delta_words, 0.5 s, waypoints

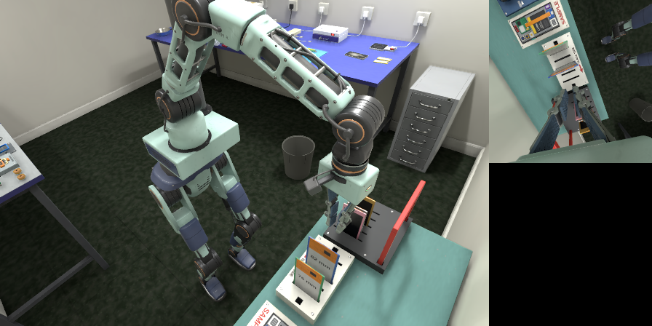R 158 557 383, -1 100 0, -65 0 76, 14. Base. Camera 746, -7 67 74, 99 10 0

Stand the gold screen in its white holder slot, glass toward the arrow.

R right 49 down 5 away 55 ccw 57
